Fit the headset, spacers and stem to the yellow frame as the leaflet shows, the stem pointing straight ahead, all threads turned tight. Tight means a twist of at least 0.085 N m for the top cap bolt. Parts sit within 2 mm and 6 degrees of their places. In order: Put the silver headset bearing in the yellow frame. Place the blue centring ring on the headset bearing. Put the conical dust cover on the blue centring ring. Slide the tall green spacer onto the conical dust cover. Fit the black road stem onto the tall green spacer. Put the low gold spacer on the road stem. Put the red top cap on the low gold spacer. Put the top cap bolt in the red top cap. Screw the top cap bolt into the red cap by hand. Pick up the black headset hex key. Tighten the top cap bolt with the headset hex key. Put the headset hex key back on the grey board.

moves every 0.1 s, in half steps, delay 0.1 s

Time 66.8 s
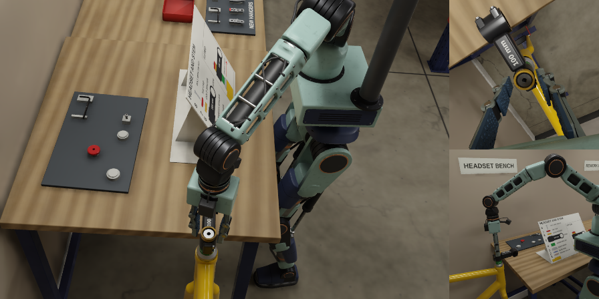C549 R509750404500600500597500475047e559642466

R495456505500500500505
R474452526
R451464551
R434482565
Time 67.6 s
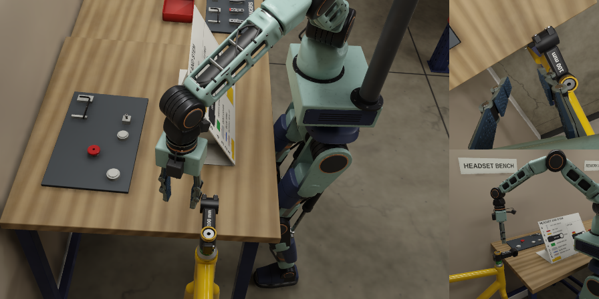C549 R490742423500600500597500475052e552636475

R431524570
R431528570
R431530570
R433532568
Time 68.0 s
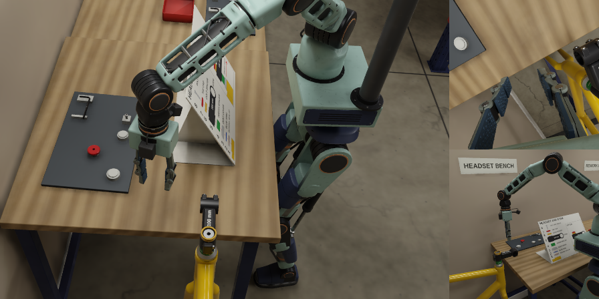C549 R476747437500600500597500475052e542637480

R431534568
R431536568
R431536568
R434536567
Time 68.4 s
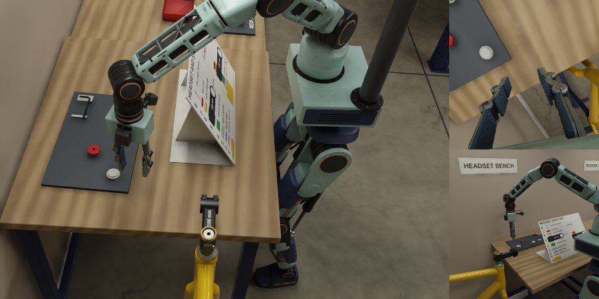C549 R461754452500600500597500475052e532642484

R434536567
R431536568
R434536567
R433536568
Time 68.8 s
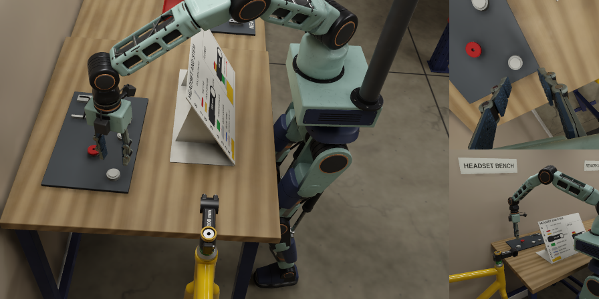C549 R446762467500600501597500475052e520650489

R431536568
R434534567498502501500
R442532560
R454524545499500502500
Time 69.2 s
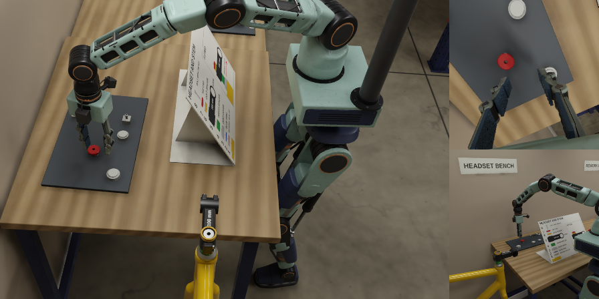C549 R430771483501600500597499474052e509661497

R469516529
R486506513
hold
hold
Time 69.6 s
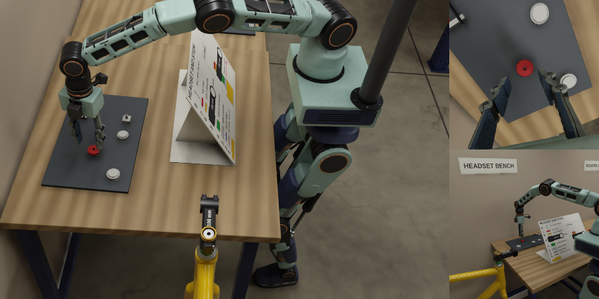C549 R424774489500600500597500474052e504669502

hold
hold
R506518508
R511536513
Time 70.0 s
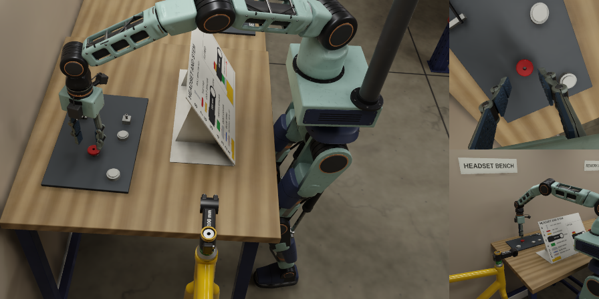C549 R425774489500600500597500474052e504668502

R507542510
R501536502
R500522500
hold
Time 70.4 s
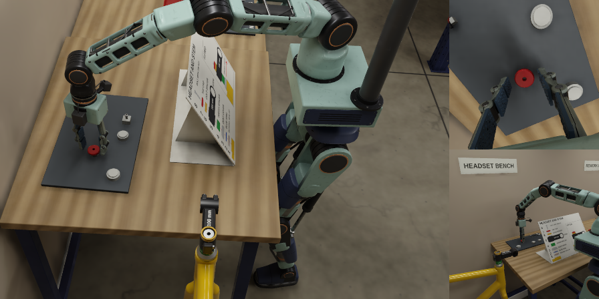C549 R426782490500600500597500474052e503671502

hold
hold
R501500498500500500460
R500500500500500500460
R500500500500500500460
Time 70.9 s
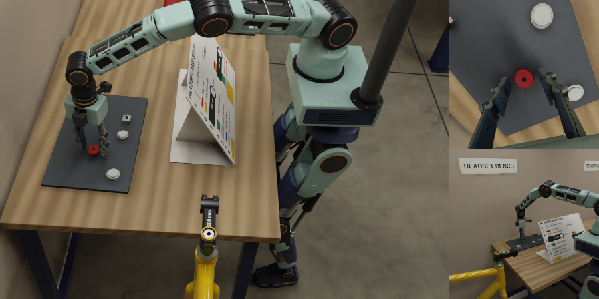C549 R426782490500600500597500474049e503671502

R500500500500500500460
R500500500500500500465
hold
R500496500
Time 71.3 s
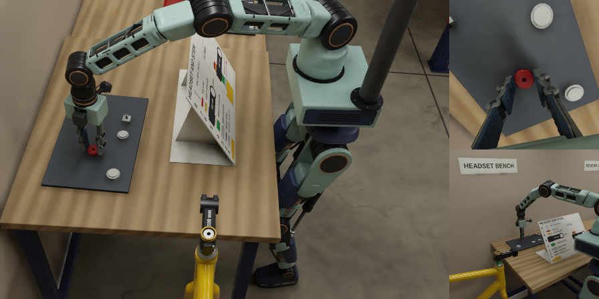C549 R426782490500600500597500474034e503671502

R500476500
R503454497
R514432485
R529424471
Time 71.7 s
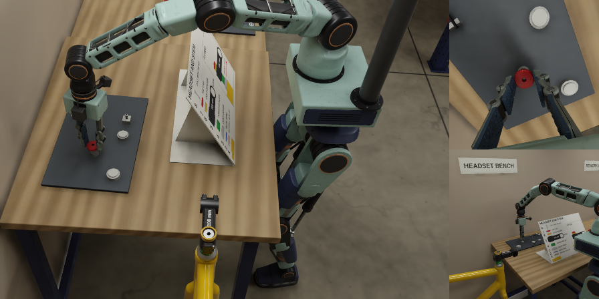C549 R427776490500600500597500474034e504668502

R546434453
R561452438
R567462432
R569464430
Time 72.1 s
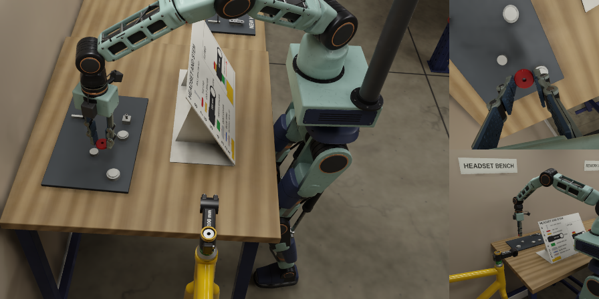C549 R436764480499600499597501474034e513654497

R569464432
R569464430
R570464428501500498500
R569466430
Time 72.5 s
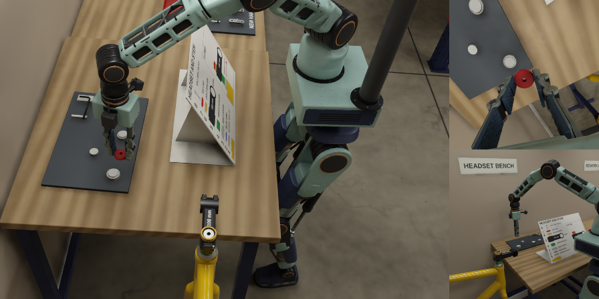C549 R451755465499600500597501474034e525644490

R567466432
R567466432
R570466428
R569470430
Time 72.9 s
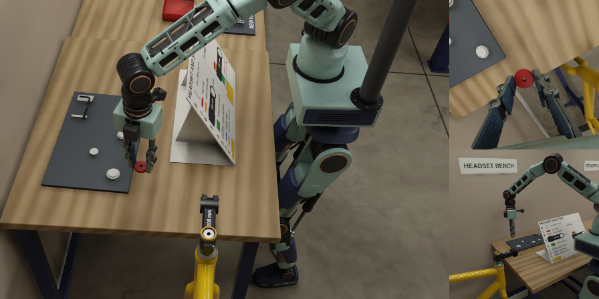C549 R466748450499600500597500474034e536637485

R572472429
R570476428
R572480427
R572482427
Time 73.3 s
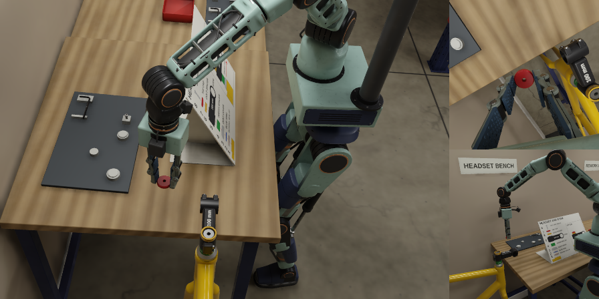C549 R482742434500600500597500474034e547634481

R572486427
R570490428
R570494428
R566496433
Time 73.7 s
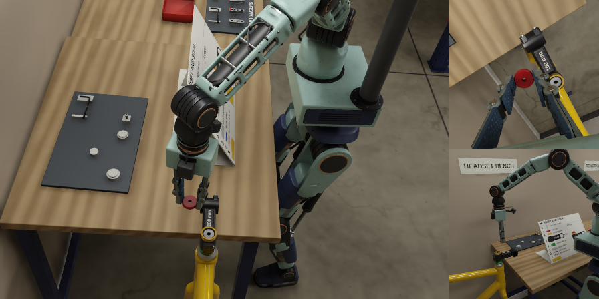C549 R500738416500600500597500474034e555634476

R552498448
R535500464
R517500482
hold
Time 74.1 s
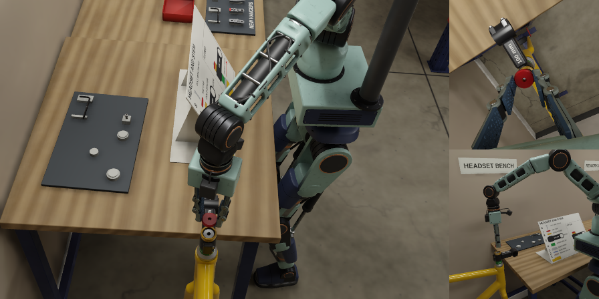C549 R510738406500600500597500474034e560636471

R500500500
hold
R499502498
R499514496
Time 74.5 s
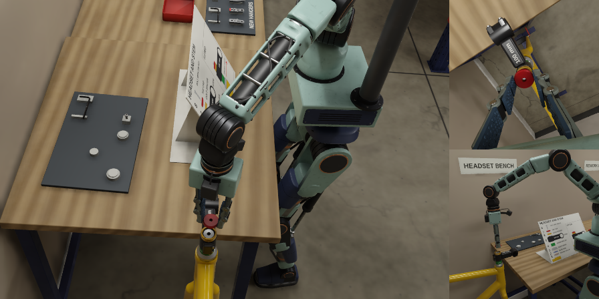C549 R510738406500600500597500474034e560636471

R497528495
R496534493
R498532493
R499528496
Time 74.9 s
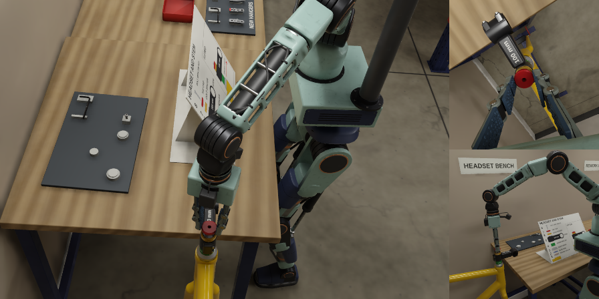C549 R510744404500600500597500474034e559639469

R499518498
R498508499
R499504502
hold
